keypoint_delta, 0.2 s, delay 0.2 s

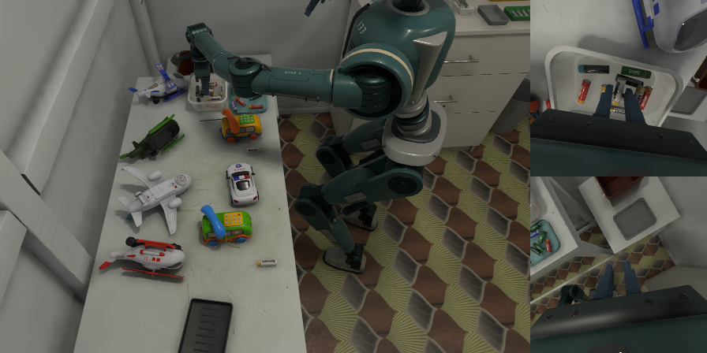R 162 687 1316, -42 90 9, 23 1 97, 18. L -205 831 1044, 0 100 0, -6 0 100, 21. Base. Camera 1614, 0 79 62, 100 0 0

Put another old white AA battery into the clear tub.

R500500500499500496501500504 L503444493
